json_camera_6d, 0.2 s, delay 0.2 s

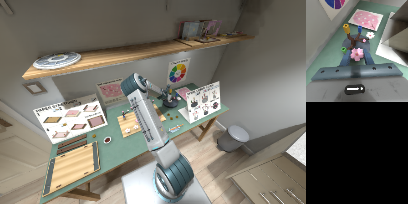R 152 -48 988, 42 5 91, 83 39 -41, 39. Camera 811, 0 -73 -69
{"arm": {"position": [0.152, -0.048, 0.988], "rotation": [0.375, -0.919, -0.120, 0.826, 0.390, -0.408], "gripper": 0.039}}

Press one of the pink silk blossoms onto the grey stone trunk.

{"arm": {"position": [0.216, -0.074, 1.014], "rotation": [0.465, -0.867, -0.179, 0.711, 0.486, -0.508], "gripper": 0.029}}
